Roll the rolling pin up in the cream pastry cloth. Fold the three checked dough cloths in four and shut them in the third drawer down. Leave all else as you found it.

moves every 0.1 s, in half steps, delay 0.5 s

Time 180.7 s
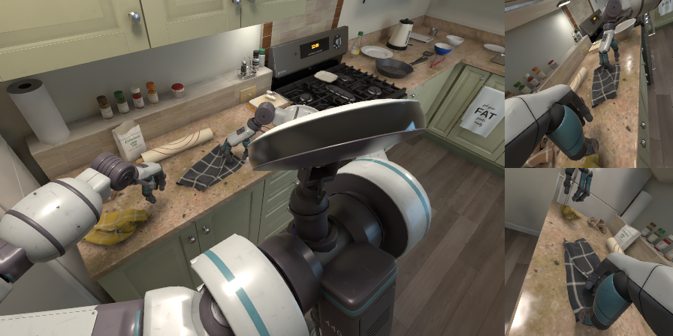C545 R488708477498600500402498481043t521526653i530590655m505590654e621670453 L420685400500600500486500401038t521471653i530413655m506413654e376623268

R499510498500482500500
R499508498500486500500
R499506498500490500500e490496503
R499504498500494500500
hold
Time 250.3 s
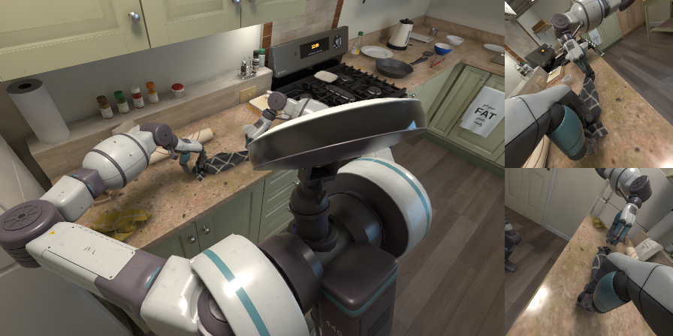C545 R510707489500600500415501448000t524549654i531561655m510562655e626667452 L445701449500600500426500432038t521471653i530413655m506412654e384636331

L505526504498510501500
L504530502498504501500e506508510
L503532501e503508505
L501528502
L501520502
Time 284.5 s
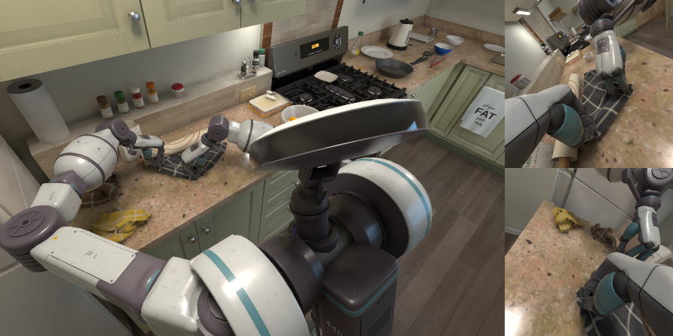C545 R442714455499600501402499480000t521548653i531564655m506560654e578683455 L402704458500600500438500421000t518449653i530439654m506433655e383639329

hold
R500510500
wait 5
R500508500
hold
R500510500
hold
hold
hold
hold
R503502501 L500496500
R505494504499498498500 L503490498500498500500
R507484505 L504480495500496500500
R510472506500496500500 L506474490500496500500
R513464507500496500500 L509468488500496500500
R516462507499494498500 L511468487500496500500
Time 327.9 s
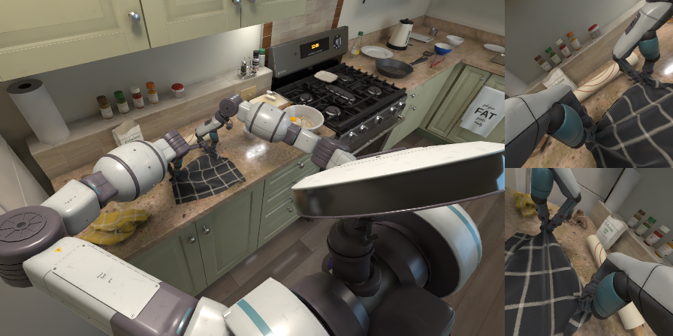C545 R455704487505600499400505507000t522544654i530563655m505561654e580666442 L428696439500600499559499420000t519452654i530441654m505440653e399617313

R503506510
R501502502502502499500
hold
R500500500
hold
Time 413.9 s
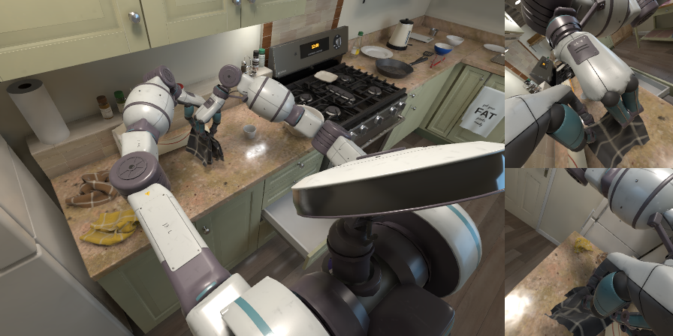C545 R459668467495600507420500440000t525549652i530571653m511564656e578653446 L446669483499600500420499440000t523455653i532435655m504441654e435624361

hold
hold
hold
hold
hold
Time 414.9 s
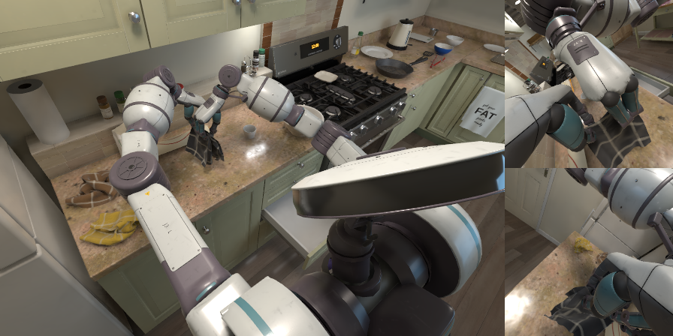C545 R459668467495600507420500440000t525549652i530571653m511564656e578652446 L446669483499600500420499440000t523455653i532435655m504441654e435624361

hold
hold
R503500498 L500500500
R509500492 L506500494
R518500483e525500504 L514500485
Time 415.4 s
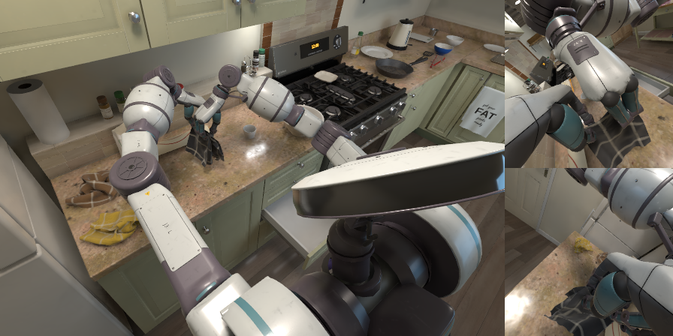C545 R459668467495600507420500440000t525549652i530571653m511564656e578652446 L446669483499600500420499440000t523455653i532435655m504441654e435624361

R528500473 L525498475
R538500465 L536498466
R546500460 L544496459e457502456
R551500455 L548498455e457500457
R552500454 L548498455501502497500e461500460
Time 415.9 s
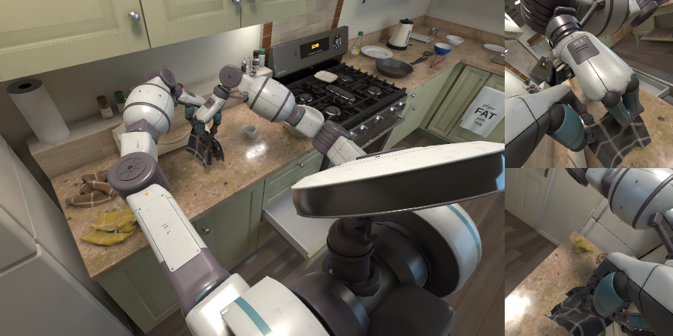C545 R461669466495600507420500440000t525549652i530571653m511564656e581653446 L447670482499600500420499440000t523455653i532435655m504441654e433624359

R550502454 L548502455
R550500454 L546500456
R550500454 L548498455
R552500454 L549498452e475496468
R552500454 L549498452e477494472
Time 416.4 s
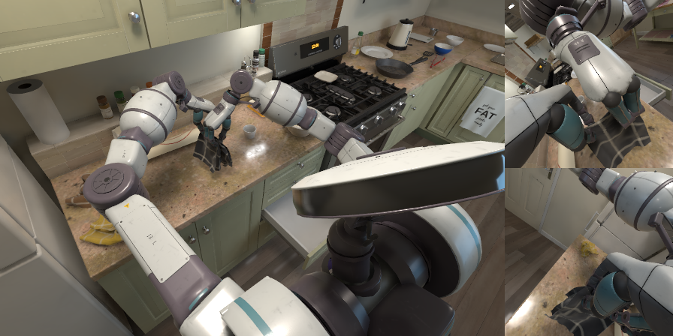C545 R472668455495600508420500440000t525549652i530571653m511564656e594656446 L459669471499600500420499440000t523455653i532435655m504441654e422625349

R551498455 L548498455e481494474
R551504455 L548502455e483498478
R545500458 L544498459
R541502463 L538500462
R532500471 L530500472
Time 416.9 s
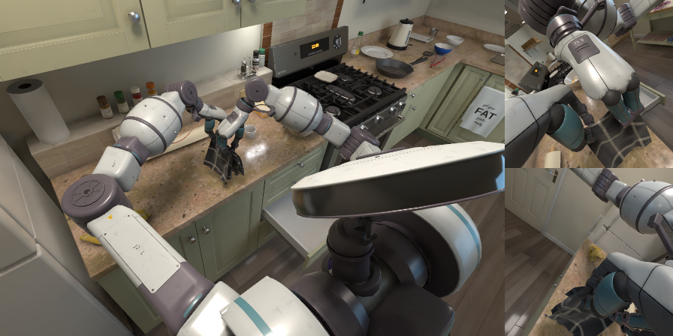C545 R485668444494600508420500440000t525549652i530571653m511564656e609657445 L472669459499600501419500441000t523455653i532435655m504441654e415624341

R525500479 L520500479
R512500489 L510500490
hold
R500500500
hold
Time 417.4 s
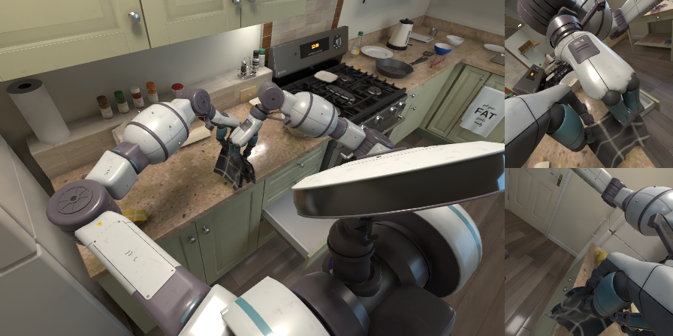C545 R495669434495600507420500440000t525549652i530571653m511564656e619658443 L482669450500600501419500441000t523455653i532435655m504441654e412624337

hold
B499499500
B499496500
B498493500
B497490500
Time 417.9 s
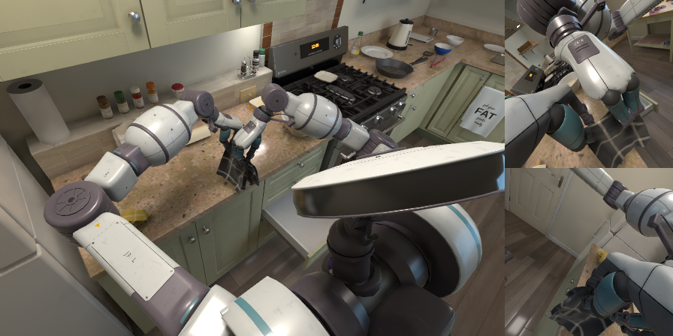C545 R498669432495600507420500440000t525549652i530571653m511564656e622658442 L484670448500600500419500441000t523455653i532435655m504441654e411624336

B496487500
B495485500
B494482500
B493480500
B492477500
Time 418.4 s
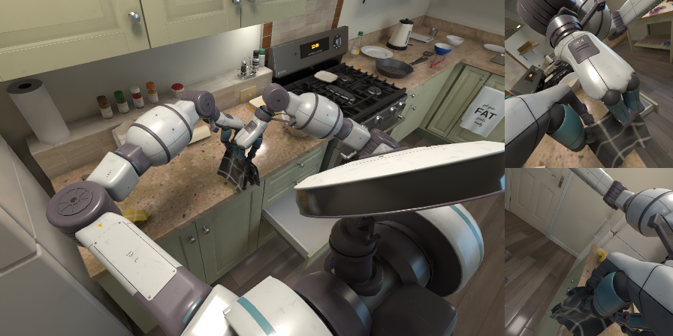C545 R500669433495600507420500440000t525549652i530571653m511564656e624658443 L487670449500600500419500441000t523455653i532435655m504441654e414624336

B491475499
B491472499
B490470500
B489468500
B489467500
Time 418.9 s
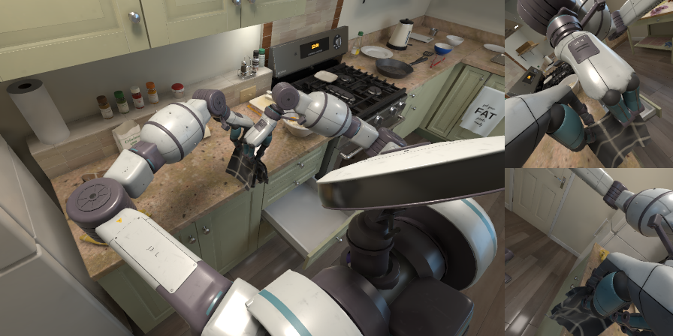C545 R509668436495600507420500440000t525549652i530571653m511564656e634658446 L496670452500600500419500441000t523455653i532435655m504441654e423624340

B488465499
B488463500
B487462500
B487461500
B487460499
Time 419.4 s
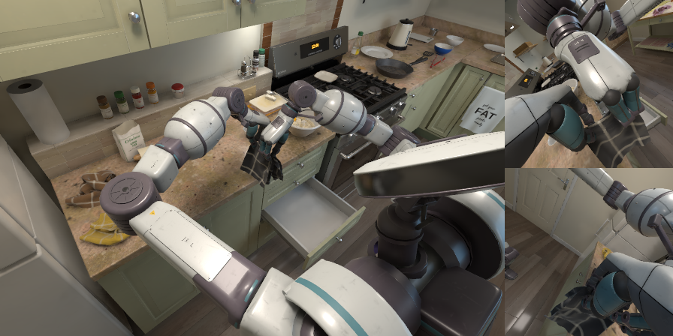C545 R524669441495600507420500440000t525549652i530571653m511564656e647658450 L511670457500600500419500441000t523455653i532435655m504441654e436624344

B487459499
B486459500
B486459500
B486458500
B486458499
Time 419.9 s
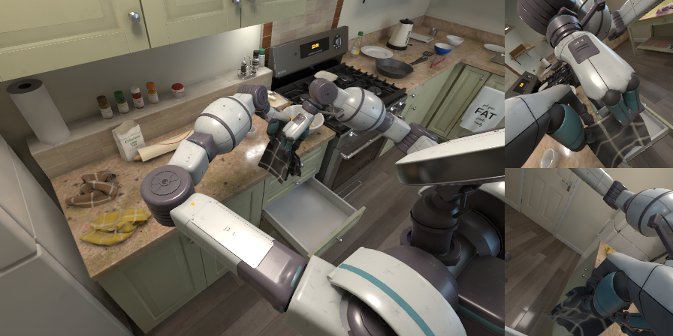C545 R544669447495600507420500440000t525549652i530571653m511564656e666658456 L531670463500600500419500441000t523455653i532435655m504441654e455624350

B486458500
B486459500
B486460500
B487461499
B487462499
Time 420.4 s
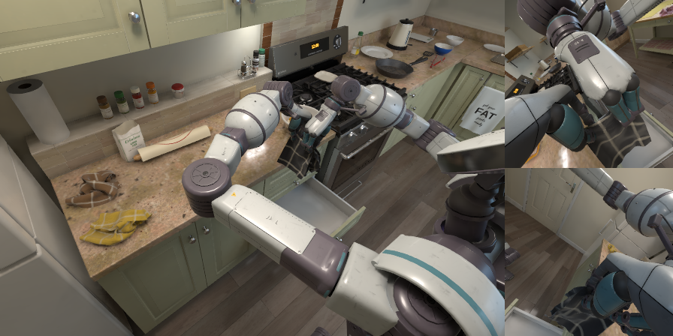C545 R568668455495600507420500441000t525549652i530571653m511564656e692658464 L555669471500600500419500441000t523455653i532435655m504441654e481624359

B487462500
B488464500
B489466500
B489468499
B489469500
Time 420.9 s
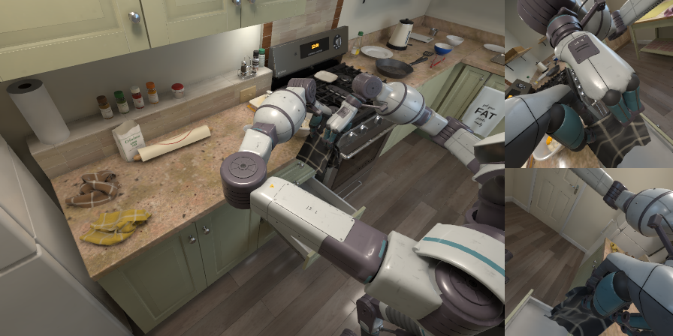C545 R589668462495600507419500441000t525549652i530571653m511564656e713658471 L576669478500600500419500441000t523455653i532435655m504441654e502624366

B490471500
B491473500
B492476499
B493478500
B494481500
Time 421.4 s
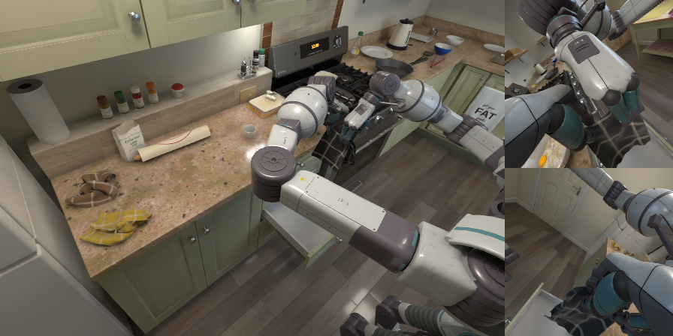C545 R607669467495600507419500441000t525549652i530571653m511564656e731658477 L594670484500600500419500441000t523455653i532435655m504441654e520624372

B495483500
B495486500
B496489500
B497492500
B498495500
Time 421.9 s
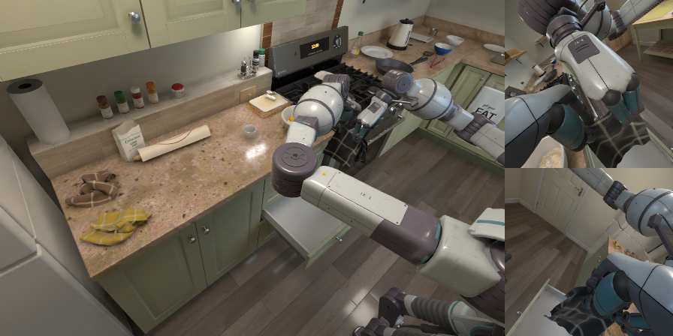C545 R619669472495600507419500441000t525549652i530571653m511564656e744658481 L606670488500600500419500441000t523455653i532435655m504441654e532624376

hold
hold
hold
hold
hold
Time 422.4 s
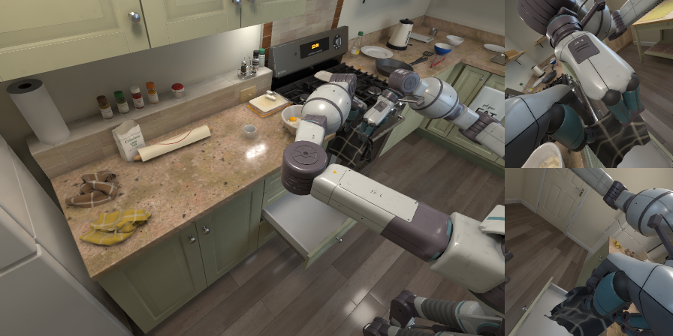C545 R625668473495600507419500441000t525549652i530571653m511564656e749658482 L612669489500600500419500441000t523455653i532435655m504441654e537624377

hold
L500500500
hold
hold
hold
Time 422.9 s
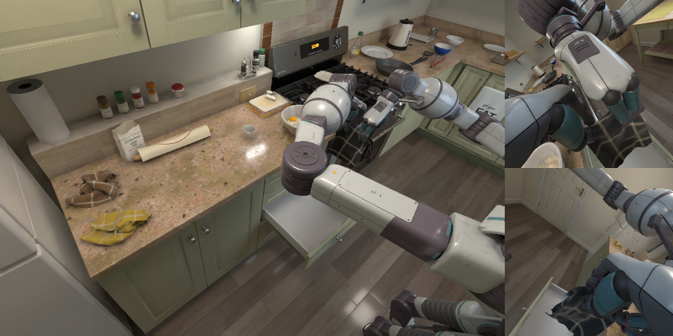C545 R625668473495600507419500441000t525549652i530571653m511564656e749658482 L612670489500600500419500441000t523455653i532435655m504441654e537624377

hold
hold
hold
hold
L498500501
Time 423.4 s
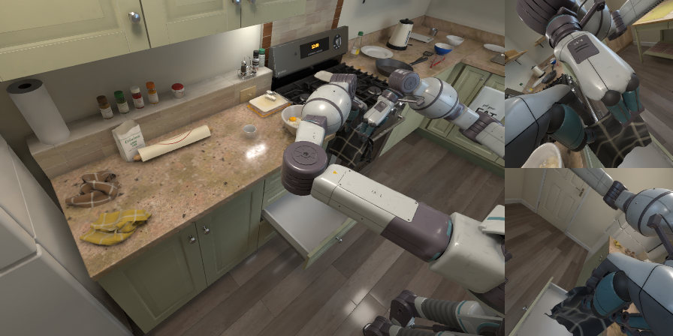C545 R625668473495600507419500441000t525549652i530571653m511564656e749658482 L612670489500600500419500441000t523455653i532435655m504441654e537624377

R500506500 L498506501e499516503
R500516500e496524500 L498514501e498540505
R498524501e491540500 L497526499499500498500e497562506
R499528503499500498500e490546503 L497528502e498566508
R498534501e491550505 L497536502e496572509
R498538501e490556506 L498540501e497576511
R500542500e491560505 L497544499498500501500e497580511
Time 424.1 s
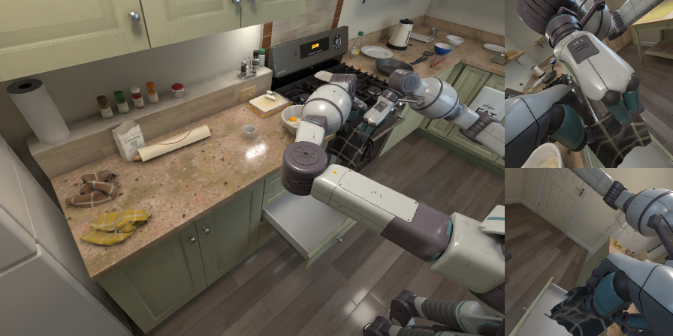C545 R625669473495600507419500441000t525549652i530571653m511564656e749660482 L612670489500600500419500441000t523455653i532435655m504441654e537628378

R500548500e493564504 L497548499e499582510
R500554500e494564501 L498554501e500584509
R500548500e495558503 L498546501e499572507
R500542500e495554503 L498540501e499564507
R500540500e495550503 L500536500e499560507
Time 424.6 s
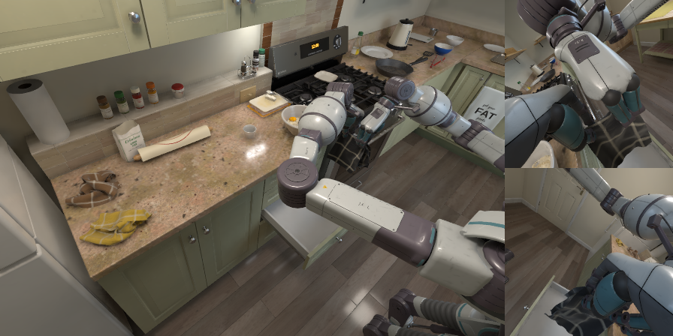C545 R625679473496600506419500441000t525549652i530571653m511564656e747674483 L612680489501600500419501441000t523455653i532435655m504441654e536648380

R500538500e495546503 L500538500e499556507
R500536500e495546503 L498538501e498554505
R498536501e495546503 L498536501e498554505
R498540501e497546502 L498540501e500556504
R500540500e498544501 L498540501e500554504
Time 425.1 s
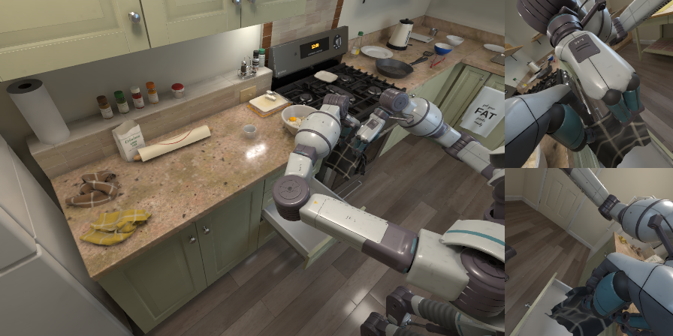C545 R625690473495600506420500441000t525549652i530571653m511564656e746686484 L612692489501600499419500441000t523455653i532435655m504441654e536663382

R500536500e498542504 L498536501e500550504
R500538500e498544504 L498538501e498552505
R498542501e497550502 L498542501e499556503
R499540503e497546502 L497540499e499554503
R499538503e498544504 L496538500e498550504
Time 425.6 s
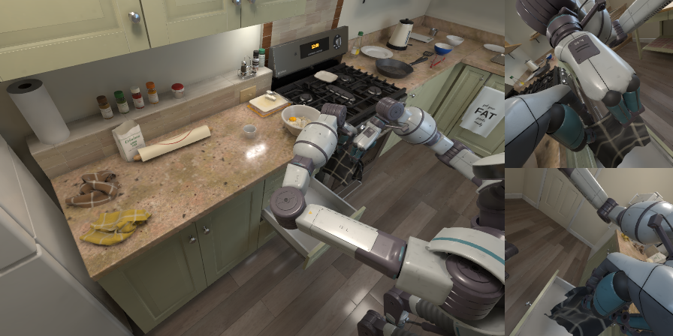C545 R625702473496600506419500441000t525549652i530571653m511564656e745701484 L612703489501600499419500441000t523455653i532435655m504441654e536681383

R500542500e498546504 L498542501e498554505
R499544498e498550504 L498544501e498558505
R498544501e497550502 L498546501e498560505
R498544501e498548504 L497544502e498556505
R500542500e498548504 L498542501e498554505
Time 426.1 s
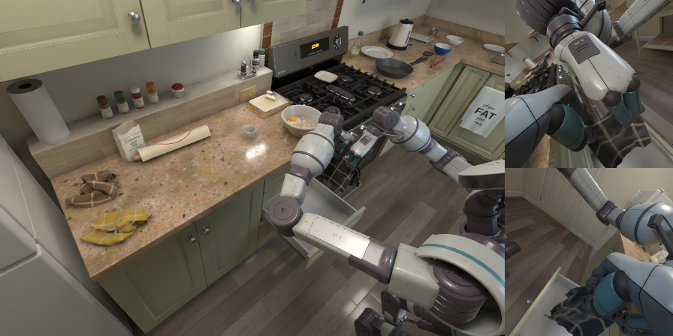C545 R625712473496600506419500441000t525549652i530571653m511564656e744713485 L612713489501600499419500441000t523455653i532435655m504441654e536695384

R501540502e498546504 L498538501e497552506
R500542500e498548504 L498542501e498556505
R498544501e498548504 L498542501e498556505
R498542501e496546505 L498542501e497554506
R498538501e497546506 L498538501e496552509
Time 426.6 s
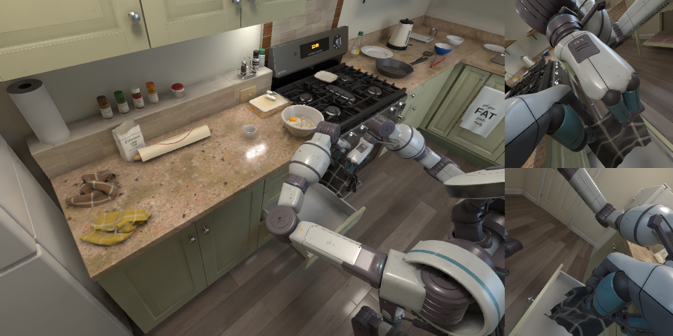C545 R625724473496600506419500441000t525549652i530571653m511564656e743725486 L612725489501600499419500441000t523455653i532435655m504441654e536709386

R500540500e495548507 L498540501e496556509
R500542500e495550507 L498542501e496558509
R498544501e497552506 L498546501e496560509
R498542501e495550507 L498542501e496558509
R500540500e495548507 L498538501e497556511
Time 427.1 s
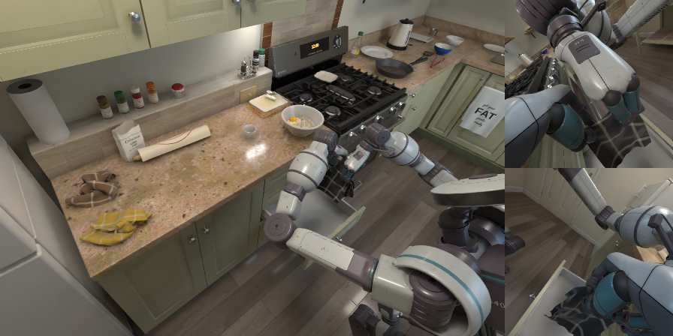C545 R625735473496600506419500441000t525549652i530571653m511564656e742738487 L612736489501600499419500441000t523455653i532435655m504441654e536724388

R500540500e496548509 L498538501e497554511
R500540500e496548509 L498540501e494556510
R500542500e496550509 L498542501e497560511
R500540500e494550510 L498540501501500502500e497558511
R500538500e494550510 L497538499e497558511
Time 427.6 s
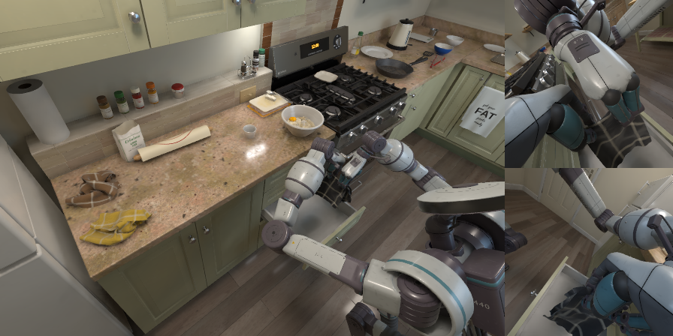C545 R624746473495600506419500441000t525549652i530571653m511564656e741751489 L612747489501600499419500441000t523455653i532435655m504441654e535739390

R500536500e493548511 L497534499e496556514
R500532500500500500500e492546514 L498530501e497554515
R500524500e491538512 L498524501e497546515
R500516500501500502500e493526508 L500516500e500534512
Re498516504 Le504522507
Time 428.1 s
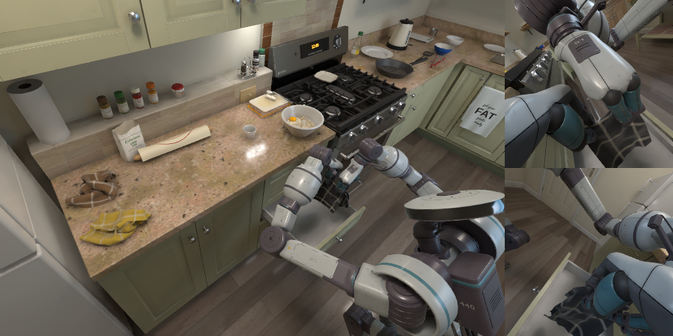C545 R625757473495600506419500441000t525549652i530571653m511564656e740763491 L612758489500600500419500441000t523455653i532435655m504441654e534754393

hold
R500500500
hold
hold
hold
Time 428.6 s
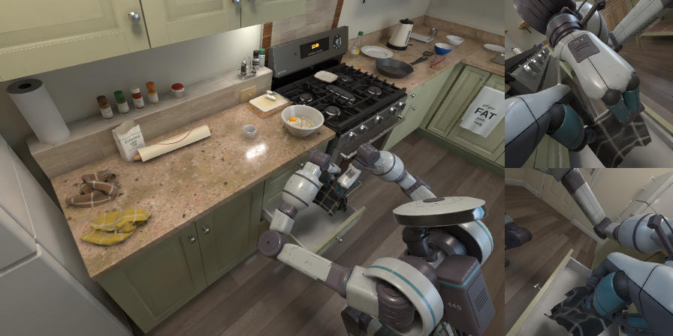C545 R625763473495600507420500441000t525549652i530571653m511564656e739772494 L612765489501600500419500441000t523455653i532435655m504441654e534765397

hold
hold
hold
hold
hold
hold
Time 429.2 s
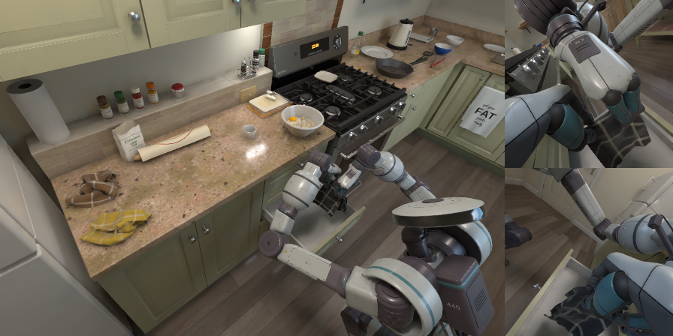C545 R625763473495600507420500441000t525549652i530571653m511564656e739772494 L612764489500600500419500441000t523455653i532435655m504441654e534765397

Re506488503
Re522464511
Re535444513
Re536438512
Re535438510
Re533440509
Re532440507
Re528442505
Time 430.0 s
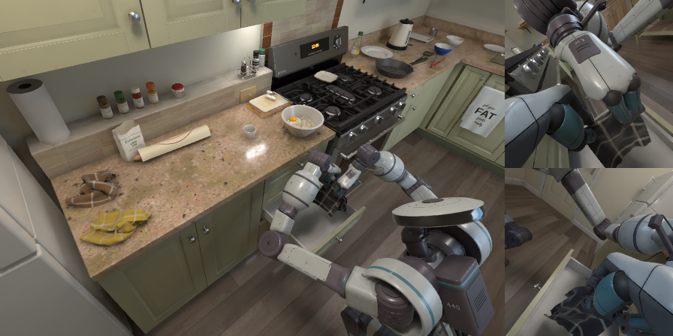C545 R625764473495600507420500441000t525549652i530571653m511564656e742766495 L612765489500600499419500441000t523455653i532435655m504441654e534765397

Re525444504
Re523446503
Re520450503
Re516454500
hold
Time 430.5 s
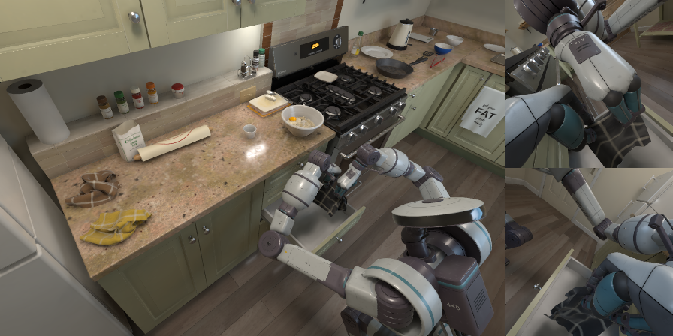C545 R625764473495600507420500440000t525549652i530571653m511564656e749754497 L612765489500600499419500441000t523455653i532435655m504441654e534765397

hold
hold
hold
hold
hold
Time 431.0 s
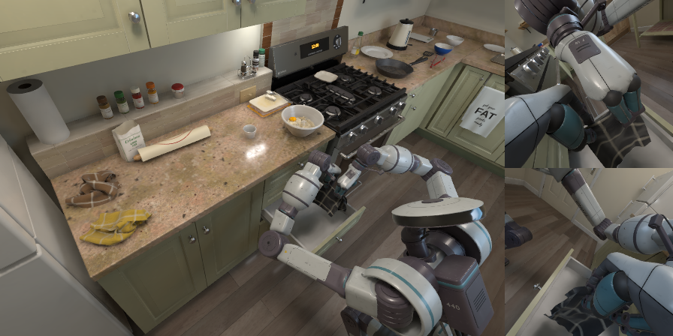C545 R625763473495600507420500440000t525549652i530571653m511564656e754739498 L612764489500600499419500441000t523455653i532435655m504441654e534765397

R502508503 L499508503
R504516507 L499516507
R504526511 L501526511
R502534512 L502532512
R502540512 L500540512
R502542512e512506493 L500544512
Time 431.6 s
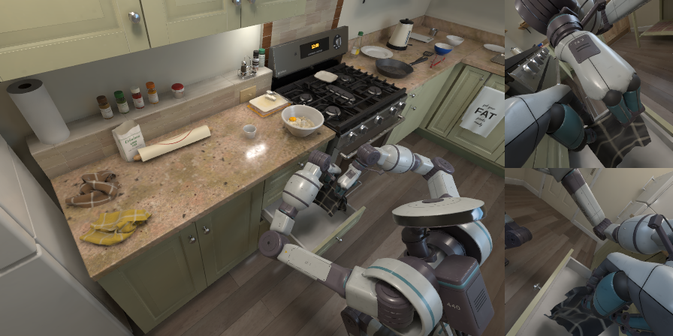C545 R625764473495600507420500440000t525549652i530571653m511564656e754740498 L612765489500600500419500441000t523455653i532435655m504441654e534765397

R501544511 L499544510
R500544509500502500500 L498542508
R499542507 L497542506
R498540505 L497542506503500501500
R499540503 L498540504
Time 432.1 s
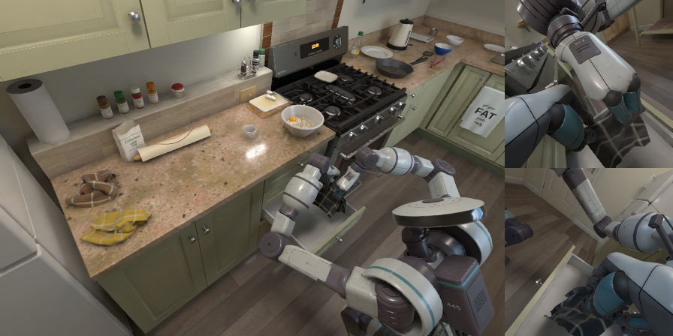C545 R625772476495600507420500440000t525549652i530571653m511564656e757742496 L613773492500600499419500441000t523455653i532435655m504441654e536770396

R498540501 L496540500
R494540497 L489540497500500500500
R485538490 L483540491
R478534485e481514506 L476534486
R474530483e475512509 L471528482502500499500
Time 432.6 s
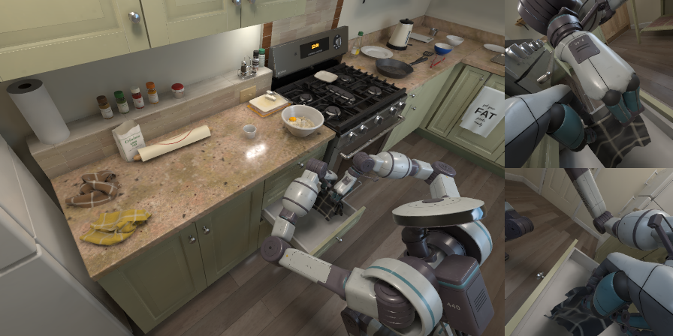C545 R625782477495600507419500441000t525549652i530571653m511564656e758746495 L613783493500600500419500442000t523455653i532435655m504441654e537775393

R472524479502500499500 L469524478
R469520478501500497500 L467522478501500497500
R467518475502500496500 L466516476502500496500
R466518476 L463518475
R465518474503500498500 L463516475503500498500
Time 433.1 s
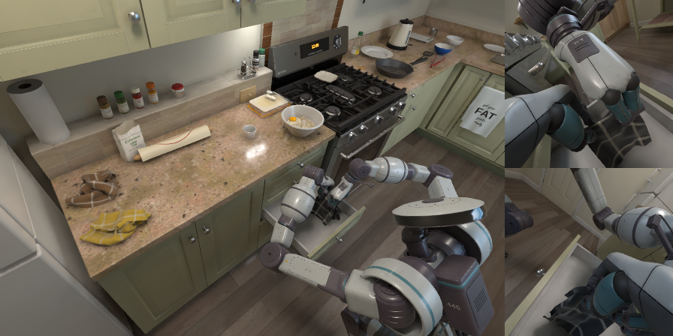C545 R623791476495600507419500441000t525549652i530571653m511564656e756749495 L610792492500600500419501441000t523455653i532435655m504441654e537780389

R466518476 L463516475
R467518475502500496500 L463520475501500497500e482504455
R468520477 L467520478501500497500
R468522477 L467522478501500497500
R471526477502502499500 L468526479501500497500
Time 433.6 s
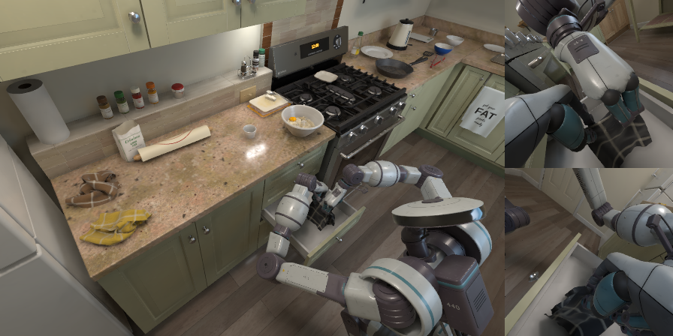C545 R614797469497600508419502441000t525549652i530571653m511564656e745754499 L601798485503600502419504441000t523455653i532435655m504441654e532784376

R472528479503500498500 L469528481502500499500
R472530479e464514505 L470528480502500499500
R472530479501500497500 L470528480502500499500
R473530481 L470528480
R472530479502500499500 L470530480502500499500
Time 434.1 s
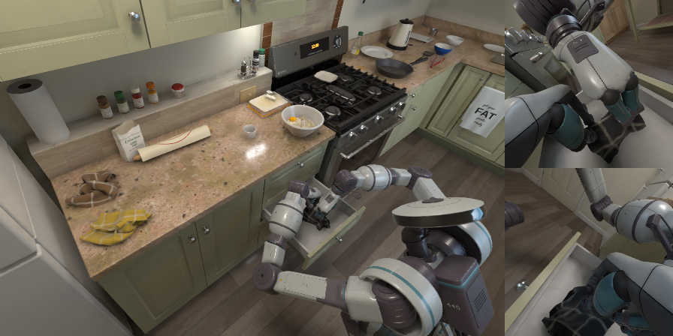C545 R606802463499600509420505441000t525549652i530571653m511564656e734759500 L593803479505600504419506441000t523455653i532435655m504441654e528787365

R472530479 L469528481
R472528479 L469528481
R473528481 L470528480
R472528479 L470528480
R472528479 L470528480
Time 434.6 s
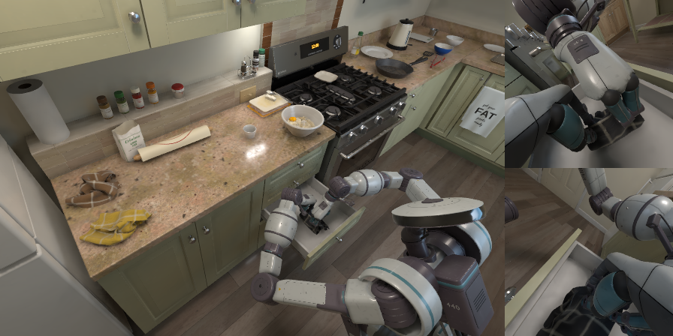C545 R600809458501599511420507441000t525549652i530571653m511564656e727763501 L587810474506600505419508441000t523455653i532435655m504441654e527789358

R475526480 L471526482
R478524482 L475522484
R483518487 L480516489
R488514491e486502499 L484512493
R493508495 L491506496
